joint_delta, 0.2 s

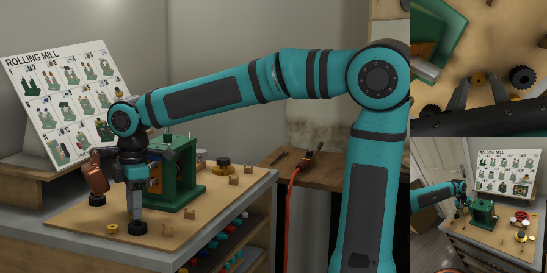R joints 4 -8 117 0 71 -45, 555 -36 29, 0 0 -100, -65 76 0, 39. Camera -54 1172 576, 33 -91 -27, -94 -34 0

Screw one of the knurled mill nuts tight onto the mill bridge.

R500501505500494500500
